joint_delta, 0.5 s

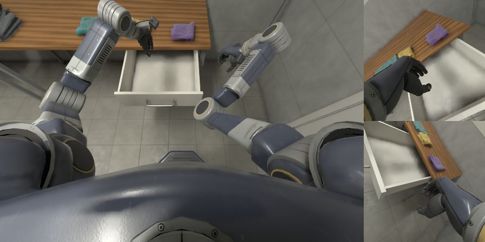R joints -25 50 57 89 -5 -101 -68, 560 -207 895, 5 0 -100, 79 61 4, 37, tips 15 21 124, 20 73 125, 4 73 125, -13 73 122, -27 75 109. L joints 33 64 -62 83 43 -77 33, 619 152 936, 0 -9 -100, -100 7 0, 31, tips 15 -24 125, 21 -70 126, 4 -70 126, -12 -71 122, -27 -73 110. Torso joints 544. Base. Head 0 69. Camera 90 0 1379, 36 0 -93, 0 -100 0

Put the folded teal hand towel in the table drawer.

R578524338490571535633499t500500500i500500500m500500500r500500500l500500500 L500499500500499501500501t500500500i500500500m500500500r500501500l500500500 B500500500 E500499
